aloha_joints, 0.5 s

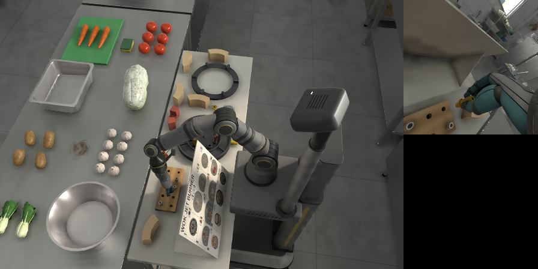R joints 1 35 15 88 27 72 -120, 445 166 167, 0 0 -100, -51 86 0, 7, tips 12 29 105, 18 49 105, 3 49 105. Torso joints 573. Base. Camera 181 781 1560, 10 -55 -83, -99 -16 -1
[0.024, 0.610, 0.267, 1.537, 0.480, 1.265, -2.096, 0.09, 0.012, 0.029, 0.105, 0.018, 0.049, 0.105, 0.003, 0.049, 0.105, 0.573, 0.000, 0.000, 0.000]

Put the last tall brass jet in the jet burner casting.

[0.221, 0.539, 0.209, 1.361, 0.436, 1.608, -2.170, 0.00, 0.013, 0.038, 0.103, 0.018, 0.044, 0.104, 0.003, 0.047, 0.104, 0.573, 0.000, 0.000, 0.000]
